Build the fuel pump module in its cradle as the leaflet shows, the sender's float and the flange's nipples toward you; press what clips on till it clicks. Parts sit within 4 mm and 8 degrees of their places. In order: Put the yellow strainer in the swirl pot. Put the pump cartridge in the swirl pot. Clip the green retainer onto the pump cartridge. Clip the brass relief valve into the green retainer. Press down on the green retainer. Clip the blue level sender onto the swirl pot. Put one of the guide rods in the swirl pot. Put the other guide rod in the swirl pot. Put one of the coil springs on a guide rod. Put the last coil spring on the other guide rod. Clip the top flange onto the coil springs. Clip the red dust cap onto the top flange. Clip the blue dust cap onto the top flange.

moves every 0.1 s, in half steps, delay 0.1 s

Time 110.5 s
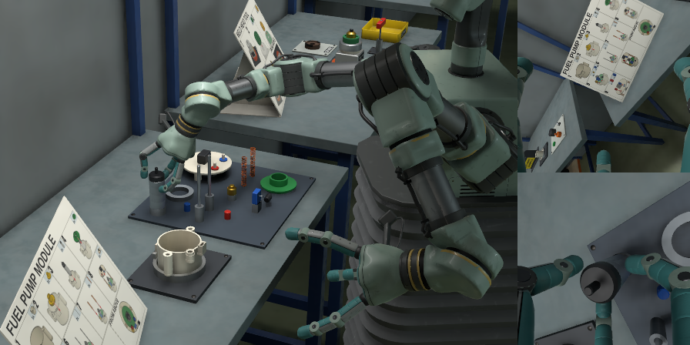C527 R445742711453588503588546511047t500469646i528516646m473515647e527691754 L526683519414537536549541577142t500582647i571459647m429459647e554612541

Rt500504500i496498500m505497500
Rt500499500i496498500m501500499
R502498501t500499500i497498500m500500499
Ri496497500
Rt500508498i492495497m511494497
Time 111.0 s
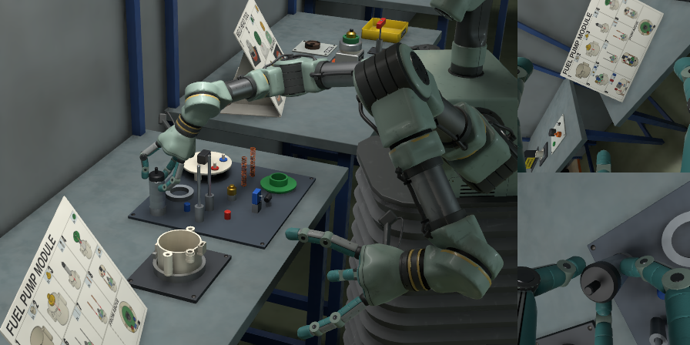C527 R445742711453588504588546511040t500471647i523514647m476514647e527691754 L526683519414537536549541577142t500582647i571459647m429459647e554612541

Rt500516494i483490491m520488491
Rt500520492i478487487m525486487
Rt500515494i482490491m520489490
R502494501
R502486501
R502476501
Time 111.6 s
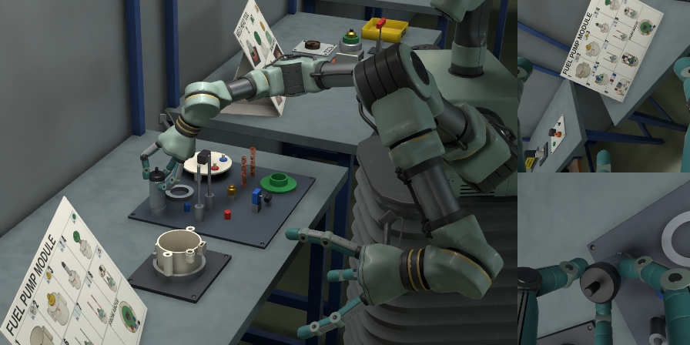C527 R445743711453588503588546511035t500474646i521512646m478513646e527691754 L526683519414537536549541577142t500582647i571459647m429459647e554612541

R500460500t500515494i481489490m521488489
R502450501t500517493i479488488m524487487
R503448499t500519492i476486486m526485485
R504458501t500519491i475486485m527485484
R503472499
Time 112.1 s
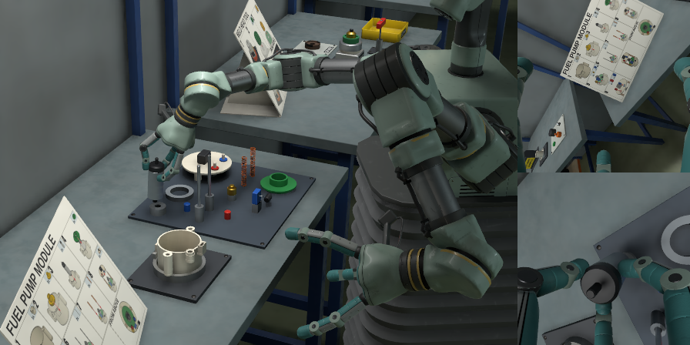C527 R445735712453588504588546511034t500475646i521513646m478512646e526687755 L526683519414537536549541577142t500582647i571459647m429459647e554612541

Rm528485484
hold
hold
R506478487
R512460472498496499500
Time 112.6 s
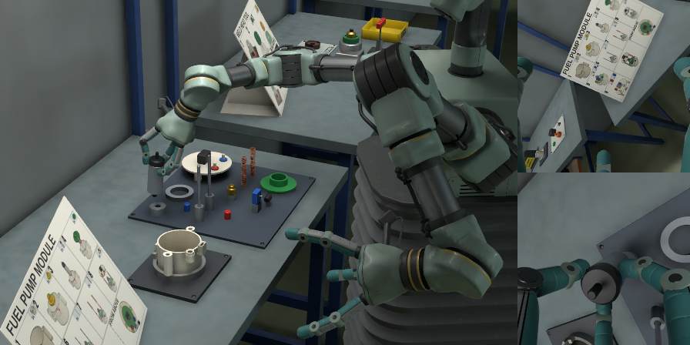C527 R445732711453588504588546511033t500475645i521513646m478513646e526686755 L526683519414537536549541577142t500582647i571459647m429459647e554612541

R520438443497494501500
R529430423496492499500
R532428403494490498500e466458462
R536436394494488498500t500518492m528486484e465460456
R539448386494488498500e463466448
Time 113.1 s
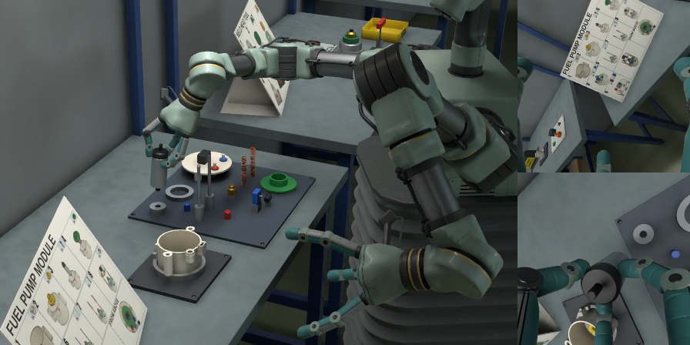C527 R449720696454589498587546515033t500476645i521513646m479513646e522680752 L526683519414537535549541577142t500582647i571459647m429459647e554612541

R540458382494490498500
R541468380492490497500
R541478380492490497500e463486426
R542488379496490495500e463478419
R540500382502490494500
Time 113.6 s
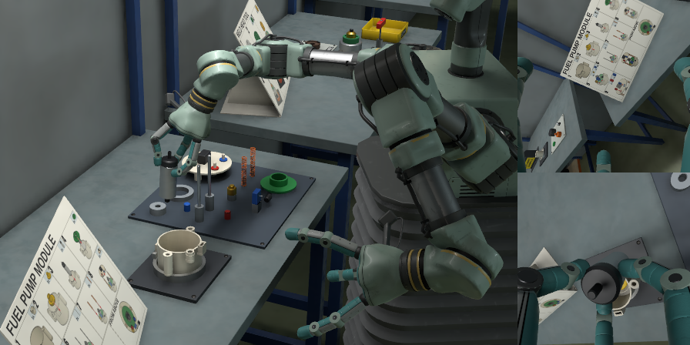C527 R458713669456589490587546520033t500476645i521513646m479513646e514674739 L526683519414537536549541577142t500582647i571459647m429459647e554612541

R534518397508492491500
R528538420515496493500e475484413
R516560453513498495500i474486485m529486483e484500435
R509574480e494516467
R506578499e500530490
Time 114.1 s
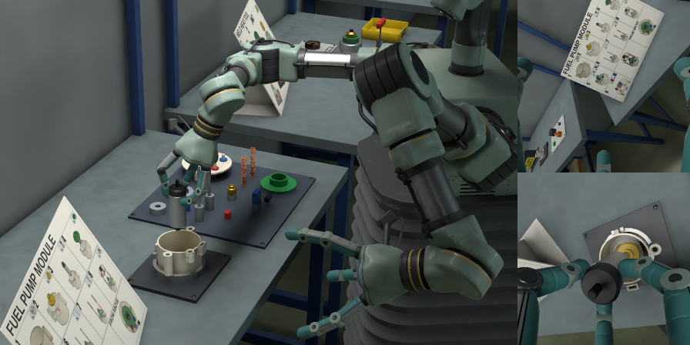C527 R463720649461592496588539527033t500476645i521513646m479513646e507669720 L526683518414537536549541577142t500582647i571459647m429459647e554611541

R504558505500500500500
R502534504
hold
hold
Rt500517493i474487485m529487483
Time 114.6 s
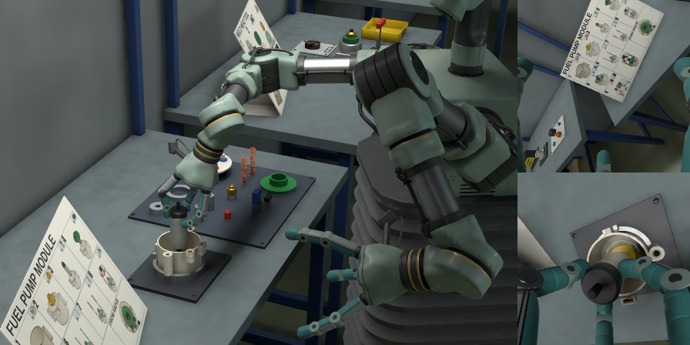C527 R463732649461592496588538527033t500476645i521513646m479513646e507675719 L526683519414537536549541577142t500582647i571459647m429459647e554611541

R503494502
hold
hold
R502494504
R501494506
hold
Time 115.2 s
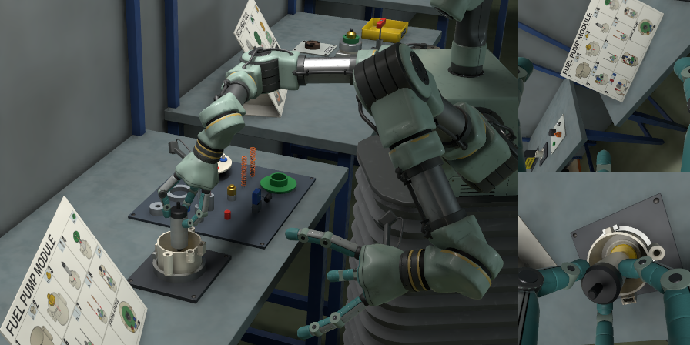C527 R463731649461592496588538527033t500476645i521513646m479514646e507675719 L526683519414537536549541577142t500582647i571459647m429459647e554611541

hold
hold
R504508501
R504518501
R504526501
R502524501
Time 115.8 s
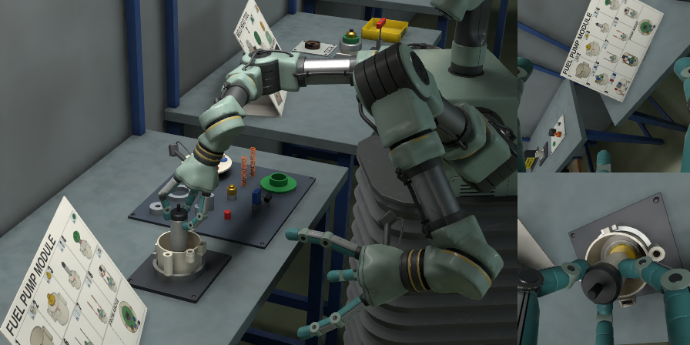C527 R463734650461592496588538527033t500476645i521513646m479514646e508676719 L526683518414537536549541577142t500582647i571459647m429459647e554611541

R503524502
R503520502t501517493i473488485
R503512502
hold
hold
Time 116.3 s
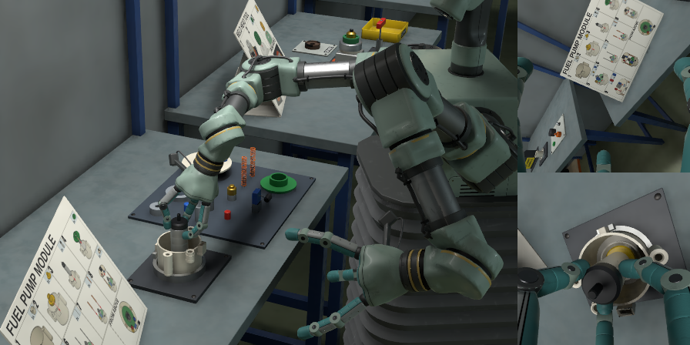C527 R463739650461592496588538527033t500476645i521514646m479514646e508679719 L526683518414537536549541577142t500582647i571459647m429459647e554611541

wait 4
R503496499
hold
hold
Rt501516493i474488485m530487482
hold
hold
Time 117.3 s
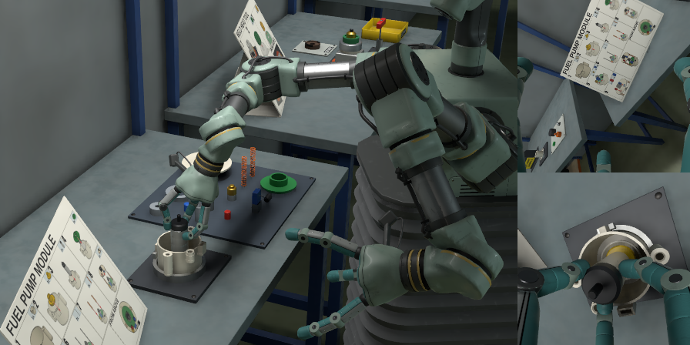C527 R464739649461592496588538527033t500476645i521514646m479514646e508680718 L526683518414537536549541577142t500582647i571459647m429459647e554611541

R502498504t500508497i486493494m516493493
Rt500499500i499500500m500499500
Rt500498500i501501500m499500500
Rt500498500i502501500m498501500
Rt500497500i503502500m498502500
Rt500495500i504502500m495503500
R502498501t500495500i504502500m495502500
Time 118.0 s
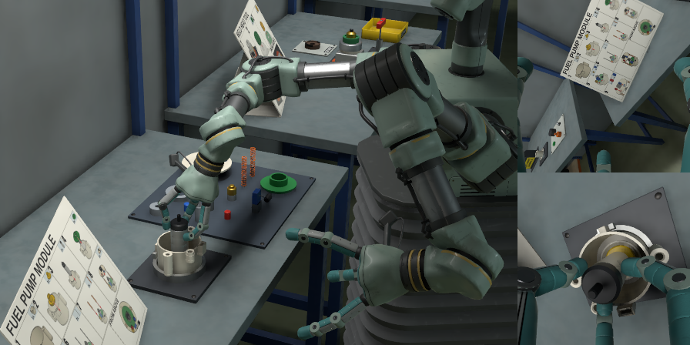C527 R464739649461592496588539527040t500473646i524515646m476515647e508680719 L527683518414537536549541577142t500582647i571459647m429459647e554612541

Ri503501500
Rt500498501m498500500
hold
R503486502i501500500
R503468502
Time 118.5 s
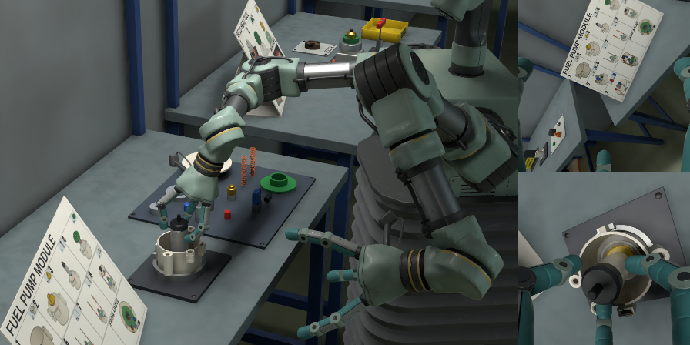C527 R463739649461592496588538527050t500467647i528517646m472517647e508680719 L526683518414537536549541577142t500582647i571459647m429459647e554612541

R502448504499500502500t500493500i507503500m494503500
R503436507496500502500
R513436523492498502500i505503500
R526448550488498504500
R543466578487498505500
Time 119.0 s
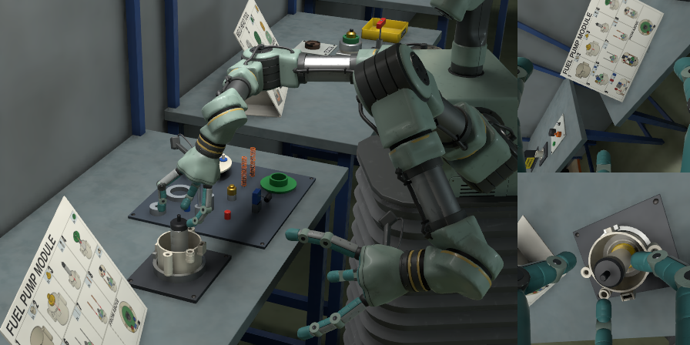C527 R465728651460591493588540526063t500460647i534520646m466520647e508674721 L526684518414537536549541577142t500582647i571459647m429459647e554611541

R555482601
R561492612499500502500
R563500616506500499500
R564506615509502497500
R564510615511502495500
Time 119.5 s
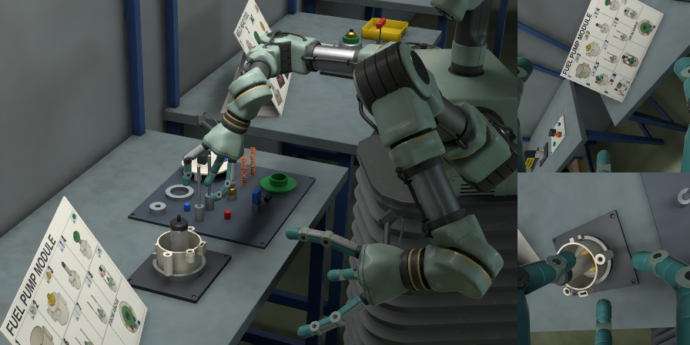C527 R477725674458590490587543525063t500460647i534520646m466520647e517673745 L527683519414537536549541577142t500582647i571459647m429459647e554612541

R563512614512502496500
R563516614513502495500
R563520614512502494500
R563524614511502491500
R561526612511502491500
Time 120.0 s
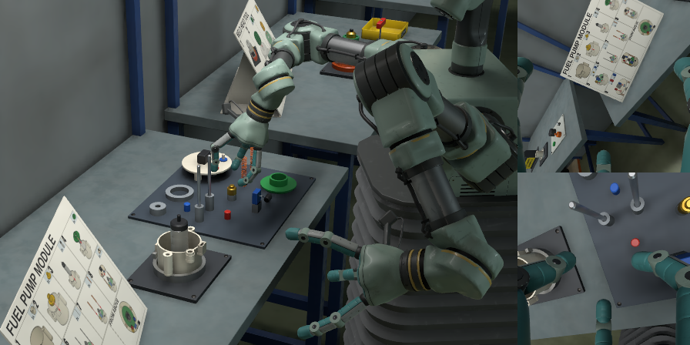C527 R491729699461592499588538528063t500460647i534520646m466520647e532671765 L527683519414537536549541577142t500582647i571459647m429459647e554612541

R562528611513504492500
R561530610511504491500
R561534610511502488500
R559538608508502481500
R557542607504502473500
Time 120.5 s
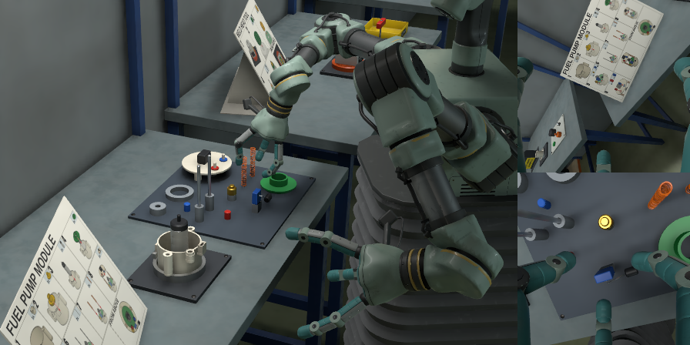C527 R505736724468595507592528529063t500460647i534520646m466520647e553672780 L527683519414537536549541577142t500582647i571459647m429459647e554612541

R555548603498502467500
R551552598492500463500
R544550584488500465500
R533542564488500472500
R520528541491500482500
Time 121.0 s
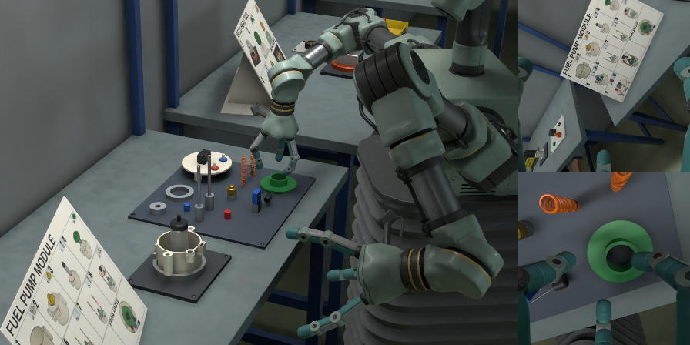C527 R517748746494600503596505528063t500460647i534520646m466520647e571671788 L527683519414537536549541577142t500582647i571459647m429459647e554612541

hold
R504502505
hold
R503498499500500500500
hold
hold
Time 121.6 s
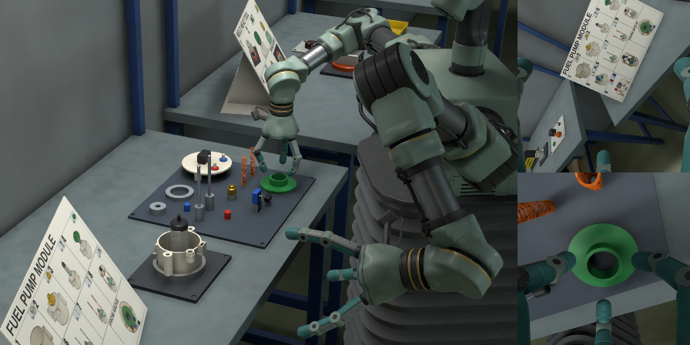C527 R519751749500600500596500528063t500460647i534520646m466520647e574671789 L526683519414537536549541577142t500582647i571459647m429459647e554612541

R501516498
R499534497
R499544497
R501540498
R503524499500500500500
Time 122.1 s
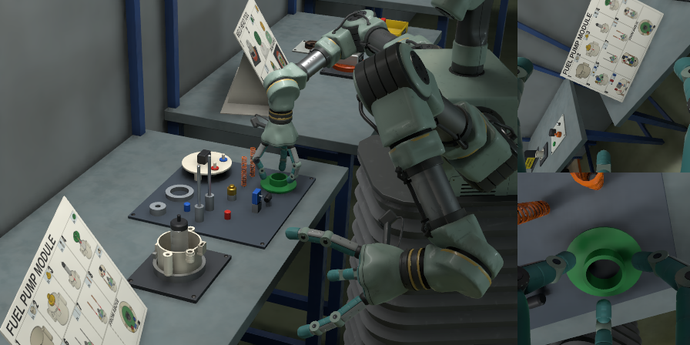C527 R519757749500600500596500528063t500460647i534520646m466520647e572672788 L526683519414537535549541577142t500582647i571459647m429459647e554612541

R503510499
R502500501500500500500
Rt500505500i497498500m504498500
Ri496498500
Rt500505500i496498500m504497500
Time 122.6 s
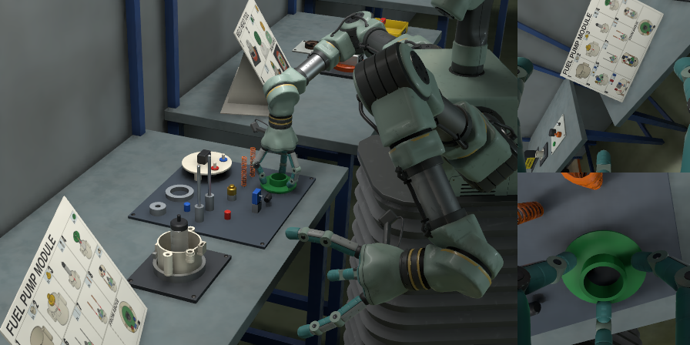C527 R519759749500600500596500528060t500462647i533519647m467519647e571673788 L527683519414537535549541577142t500582647i571459647m429459647e554612541

Rt500505500i496498500m504497500
Rt500505500i496497500m504497500
Rt500505500i496497500m505498500
Rt500505500i496497500m505498500
Rt500506500i496498500m505498500
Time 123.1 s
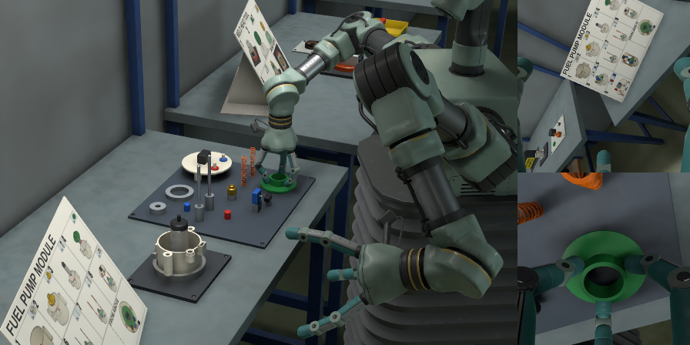C527 R519759749500600500596500528046t500470647i527516646m473516647e571673788 L526683519414537535549541577142t500582647i571459647m429459647e554612541

Rt500500499i496498500m500500499 L503498499
Rt500508497i490495497m510493496
Rt500516493i481489491m520487490
Rt500523490i474485485m528483485
R501496498
R501488498i476485487m527485486
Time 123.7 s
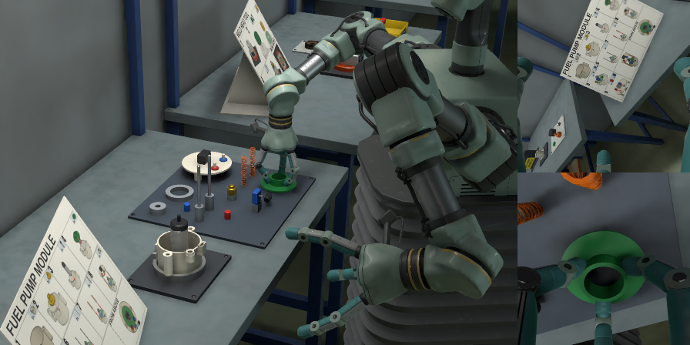C527 R519759749500600500596500528041t500472646i524514646m474514646e571673788 L526683519414537535549541577142t500582647i571459647m429459647e554612541

R501478498
R503466499m528485486
R503460499
R503460499
R503466499
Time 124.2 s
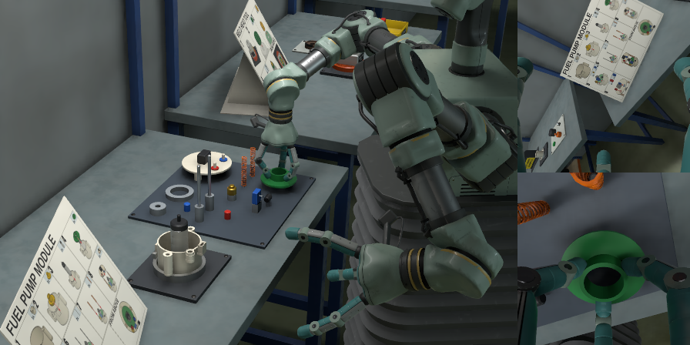C527 R519755749500600500596500528040t500472646i524514646m475514646e572672788 L526683519414537535549541577142t500582647i571459647m429459647e554612541

R500478500
hold
hold
hold
R503496499
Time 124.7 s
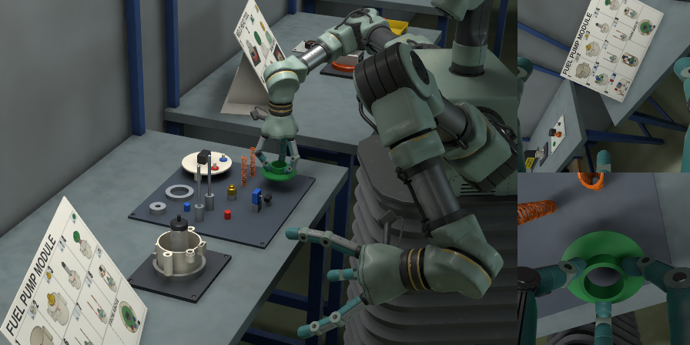C527 R519751749500600500596500528040t500472646i524514646m475514646e573671788 L526683519414537535549541577142t500582647i571459647m429459647e554612541

hold
R498488492502500504500
R490476476506500512500
R478460451510500521500
R467446429512500532500
R457440410512500540500
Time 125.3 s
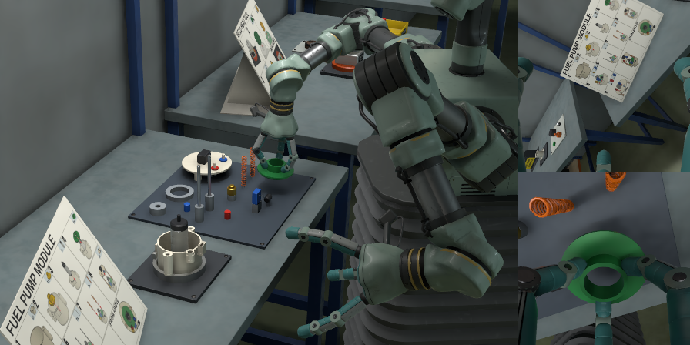C527 R516746744492600504596507528040t500472646i524514646m475514646e572671788 L527683519414537535549541577142t500582647i571459647m429459647e554612541

R453440399509500540500e419502469
R447444393502498533500e406500460
R446448392496498524500e399496450
R444452391491498516500e399494445
R444454391489498512500
